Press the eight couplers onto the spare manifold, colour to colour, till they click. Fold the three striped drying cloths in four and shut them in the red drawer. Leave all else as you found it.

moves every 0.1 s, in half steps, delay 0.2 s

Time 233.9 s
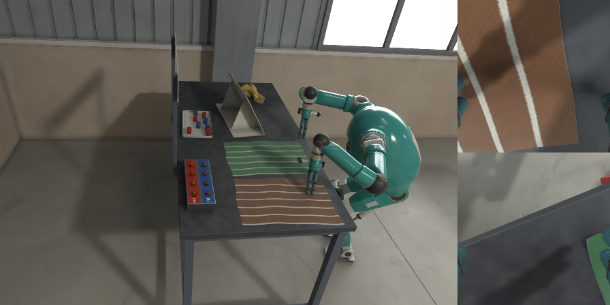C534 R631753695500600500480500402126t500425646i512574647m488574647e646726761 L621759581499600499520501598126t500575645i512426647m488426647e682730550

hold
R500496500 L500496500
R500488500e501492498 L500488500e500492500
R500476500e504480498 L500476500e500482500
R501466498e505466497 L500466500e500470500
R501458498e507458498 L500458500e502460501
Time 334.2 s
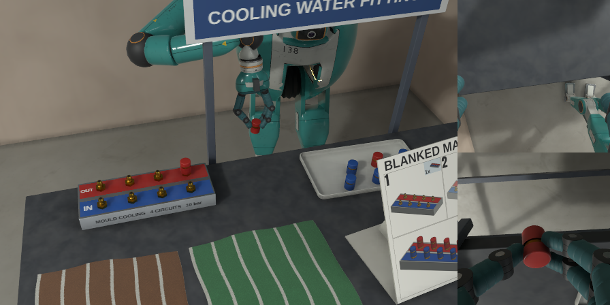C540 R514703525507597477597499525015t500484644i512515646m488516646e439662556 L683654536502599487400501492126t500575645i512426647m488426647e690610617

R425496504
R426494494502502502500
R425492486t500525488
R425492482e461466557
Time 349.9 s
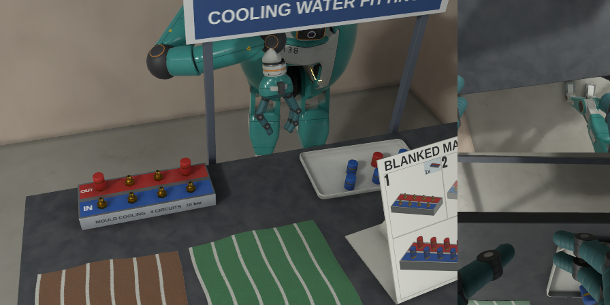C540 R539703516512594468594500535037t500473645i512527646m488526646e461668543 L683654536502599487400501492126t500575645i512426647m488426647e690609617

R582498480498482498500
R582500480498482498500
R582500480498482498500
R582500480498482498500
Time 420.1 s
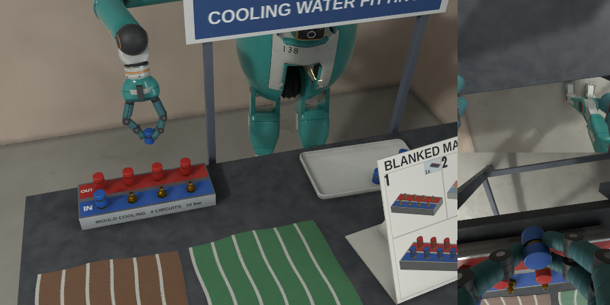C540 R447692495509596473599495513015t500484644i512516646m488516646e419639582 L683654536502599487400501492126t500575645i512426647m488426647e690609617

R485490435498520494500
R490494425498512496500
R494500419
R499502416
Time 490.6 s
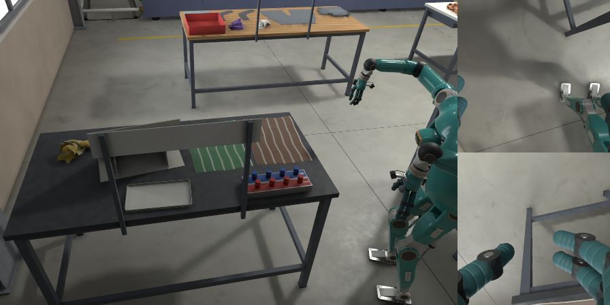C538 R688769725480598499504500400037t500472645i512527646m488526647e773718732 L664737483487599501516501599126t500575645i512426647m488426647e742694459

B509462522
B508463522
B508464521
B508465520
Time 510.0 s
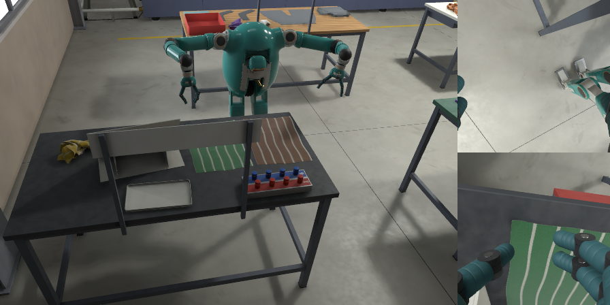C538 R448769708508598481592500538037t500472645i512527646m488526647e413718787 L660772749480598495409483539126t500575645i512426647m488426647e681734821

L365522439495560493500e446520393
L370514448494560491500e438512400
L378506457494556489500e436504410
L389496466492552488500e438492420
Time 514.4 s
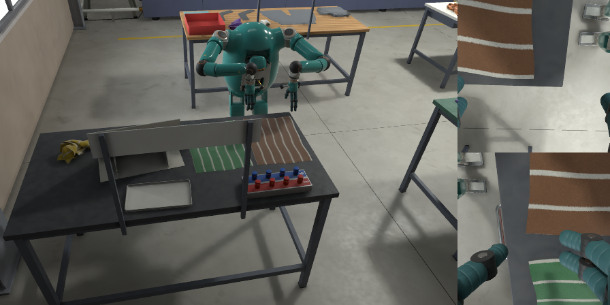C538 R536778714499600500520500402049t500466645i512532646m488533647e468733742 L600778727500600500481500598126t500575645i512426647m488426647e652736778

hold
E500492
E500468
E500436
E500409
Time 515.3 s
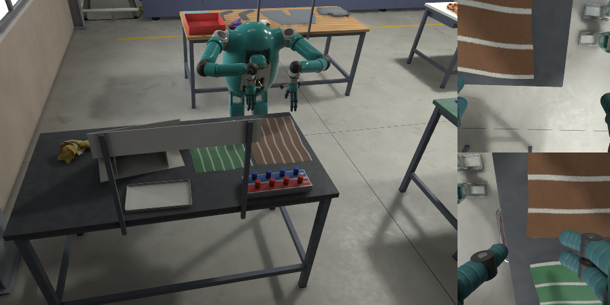C538 R536778714500600500519500402049t500466645i512532646m488533647e468733742 L600778727500600500481500598126t500575645i512426647m488426647e652736778

hold
hold
hold
hold
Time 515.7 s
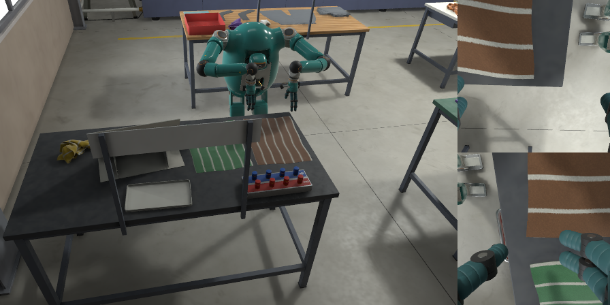C538 R536778714500600500519500402049t500466645i512532646m488533647e468733742 L600778727500600500481500598126t500575645i512426647m488426647e652736778

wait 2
B506500500
B520498500
B534497501
B541496501
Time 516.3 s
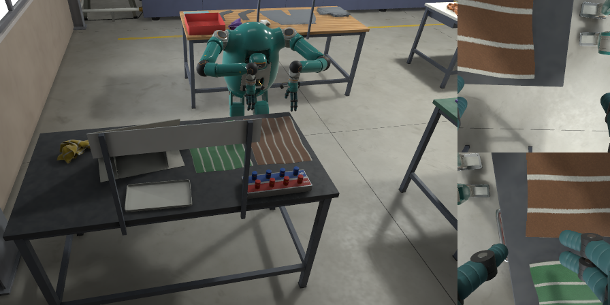C538 R536777712500600499519499402049t500466645i512532646m488533647e468733738 L600777725500600499481501598126t500575645i512426647m488426647e652736775

B537496501
B524498501
hold
hold
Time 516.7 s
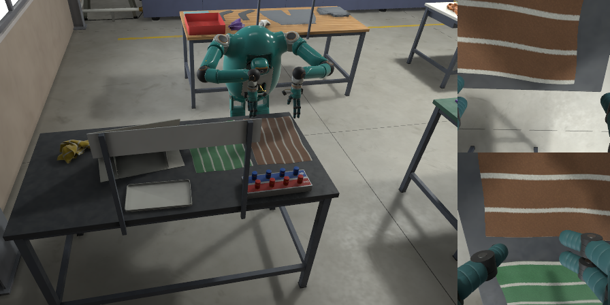C538 R538779694500600501519501402049t500466645i512532646m488533647e470733723 L602779707500600501481499598126t500575645i512426647m488426647e654736760

B499500500
B502499500
B504499500
B505500500
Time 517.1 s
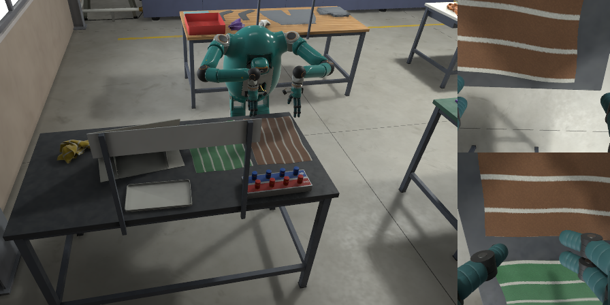C538 R538778696500600500519500402049t500466645i512532646m488533647e470733723 L602778708500600500481500598126t500575645i512426647m488426647e654736760

B506500500
B506499500
B507499500
B508499500
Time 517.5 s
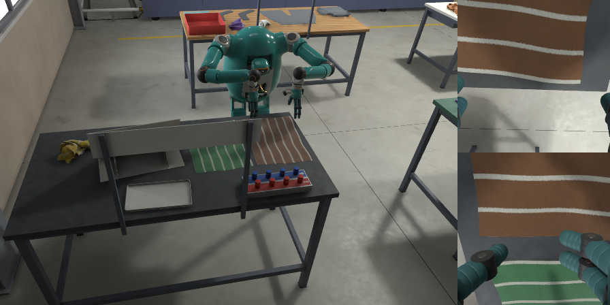C538 R538778693500600500519500402049t500466645i512532646m488533647e470733720 L602778706500600500481500598126t500575645i512426647m488426647e654736757

B508499500
B508499500
B509500500
B510499500
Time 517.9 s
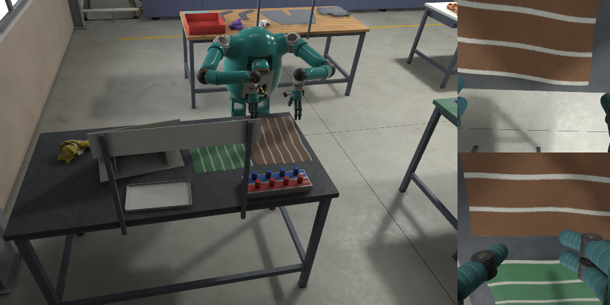C538 R539778690500600500519500402049t500466645i512532646m488533647e470733717 L602778702500600500481500598126t500575645i512426647m488426647e654736754

B510499500
B511499501
B511499501
B511499500
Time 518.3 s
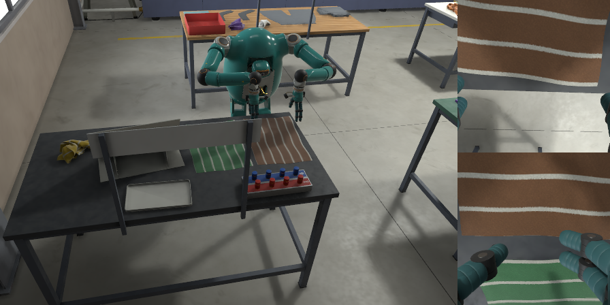C538 R539778685500600500519500402049t500466645i512532646m488533647e471733712 L603778698500600500481500598126t500575645i512426647m488426647e655736750

B510499500
B510499500
B511499500
B511499500
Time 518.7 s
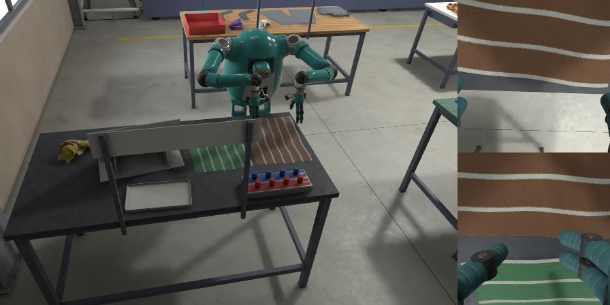C538 R540778680500600500519500402049t500466645i512532646m488533647e472733708 L604778693500600500481500598126t500575645i512426647m488426647e655736745

B510499500
B509499500
B509499501
B509499501
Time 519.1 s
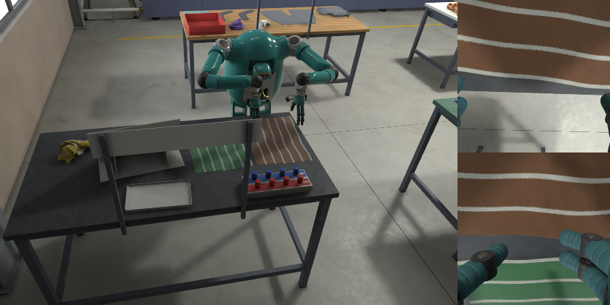C538 R540778676500600500519500402049t500466645i512532646m488533647e472733703 L604778689500600500481500598126t500575645i512426647m488426647e656736741

B509499500
B508499500
B507500500
B506500500
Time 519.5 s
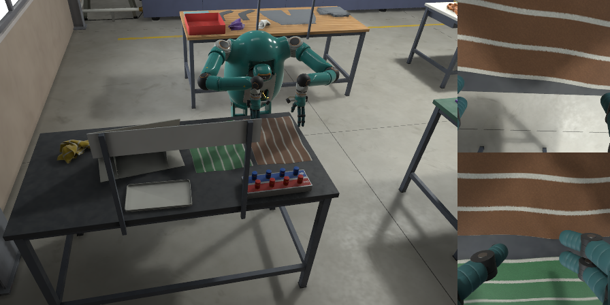C538 R541778672500600500519500402049t500466645i512532646m488533647e472733699 L604778685500600500481500598126t500575645i512426647m488426647e656736737

B505500500
B504499500
B503499500
B503500500
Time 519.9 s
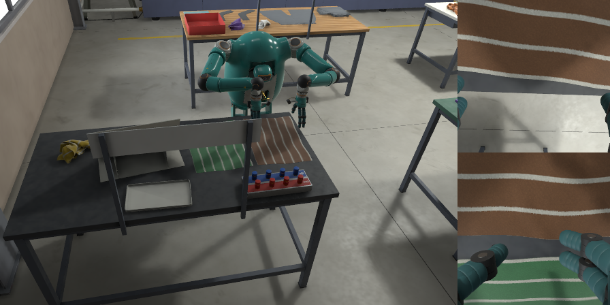C538 R541778670500600500520500402049t500466645i512532646m488533647e473733697 L605778683500600500481500598126t500575645i512426647m488426647e657736735

hold
hold
hold
hold
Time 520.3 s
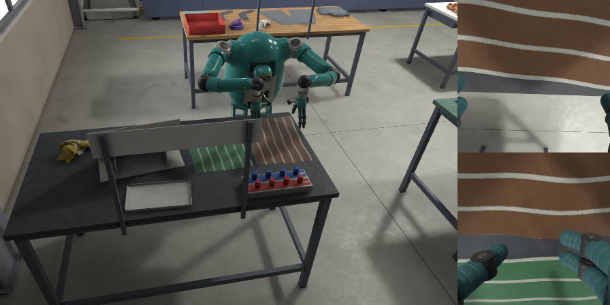C538 R541778669500600500520500402049t500466645i512532646m488533647e473733696 L605778682500600500481500598126t500575645i512426647m488426647e657736734

hold
hold
hold
hold
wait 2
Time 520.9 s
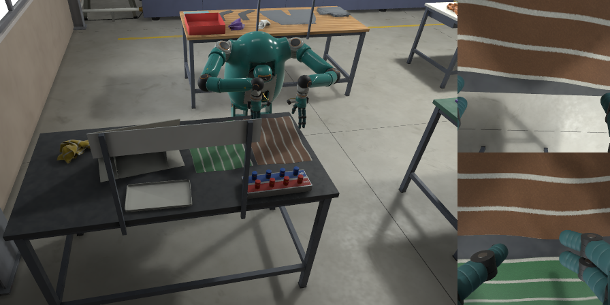C538 R541778669500600500520500402049t500466645i512532646m488533647e473733696 L605778682500600500481500598126t500575645i512426647m488426647e657736734

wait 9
E500505
E500521
E500539
E500546
E500535
hold
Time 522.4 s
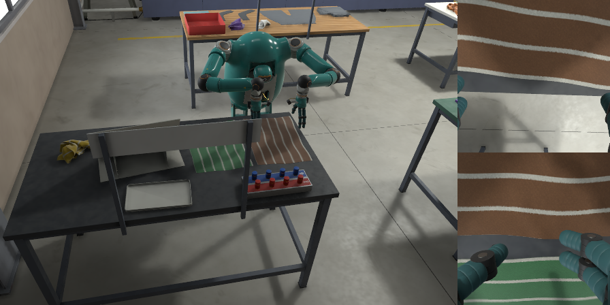C538 R541778669500600500520500402049t500466645i512532646m488533647e473733696 L605778682500600500481500598126t500575645i512426647m488426647e657736734

hold
hold
hold
hold
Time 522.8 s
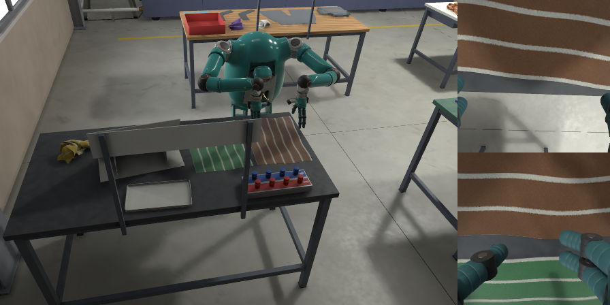C538 R541778669500600500520500402049t500466645i512532646m488533647e473733696 L605778682500600500481500598126t500575645i512426647m488426647e657736734

hold
R497504514e490492500 L498504512t500496500i500504500m500504500e509492504
R494510529e481486502 L494510527t500488500i500512500m500512500e516486509
R491516545e476494507 L491514543t500488500i500512500m500512500e519494516
R490518557 L489518553t500490500i500511500m500511500
R489522563 L488522559t500493500i500511500m500511500
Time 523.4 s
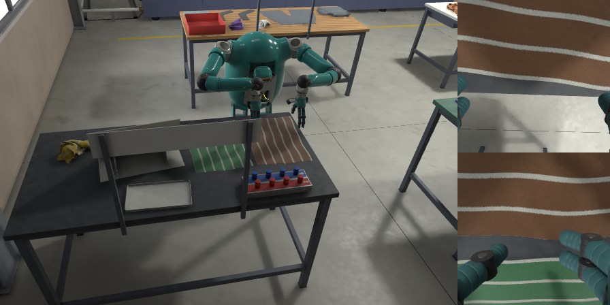C538 R540779673500600500520500402049t500466645i512532646m488533647e470731697 L604779686500600500481500598116t500567646i512434647m488434647e660734736

R488522561 L488522559t500494500i500511500m500511500
R488522561 L488520557t500494500i500511500m500511500
R488522561 L488522557t500494500i500511500m500511500
R489522563 L488522557t500493500i500511500m500511500
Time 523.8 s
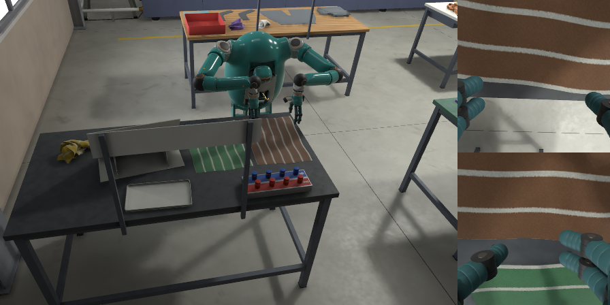C538 R538784687500600500520500402049t500466645i512532646m488533647e464735700 L601784699500600499481501598093t500558646i512447647m488447647e664738740

R489524561 L488524557t500492500i500511500m500511500
R491530555 L489530553t500491500i500512500m500512500
R490536549 L490536547t500491500i500505500m500505500
R492534537 L493534535t500491500i500505500m500505500
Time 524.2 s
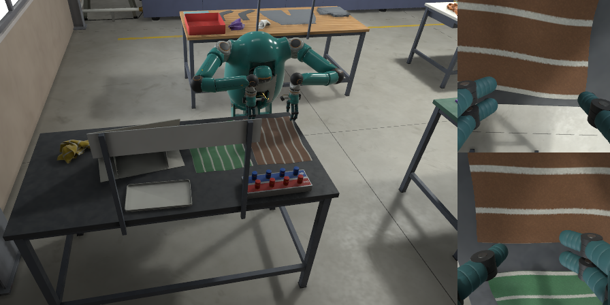C538 R536789700500600500520500402049t500466645i512532646m488533647e461739702 L599789711500600499481501598073t500550646i512460647m488460647e666742744

R495528524 L495526524t500492500i500503500m500503500
R498516512 L498516512t500499500i500501500m500501500
R499506504 L499506504500500498500t500493499i500508499m500508499
L500500500t500497500i500501500m500501500
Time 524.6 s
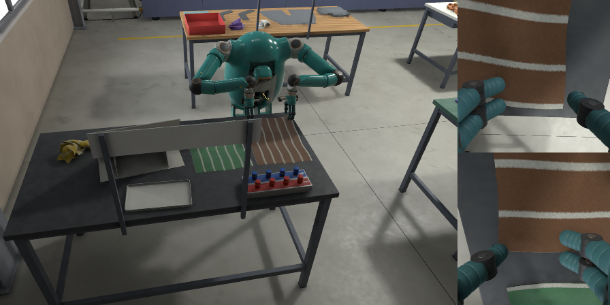C538 R534796708500600500520500402049t500466645i512532646m488533647e460743704 L597796718500600500481500598057t500540646i512466647m488466647e667745747

Lt500495500
hold
hold
R502502498 L502502498
